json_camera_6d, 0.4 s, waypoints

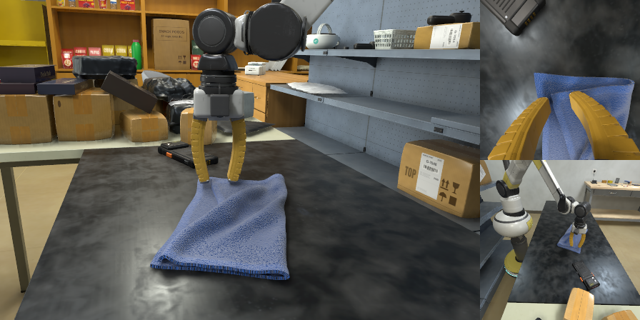R -41 35 685, -2 96 28, 99 -2 11, 34. Camera 248, 2 -96 -28
{"arm": {"position": [-0.041, 0.035, 0.685], "rotation": [-0.114, -0.277, 0.954, 0.993, -0.015, 0.115], "gripper": 0.034}}

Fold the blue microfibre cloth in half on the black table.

{"arm": {"position": [-0.041, 0.044, 0.688], "rotation": [-0.111, -0.277, 0.954, 0.994, -0.015, 0.111], "gripper": 0.034}}
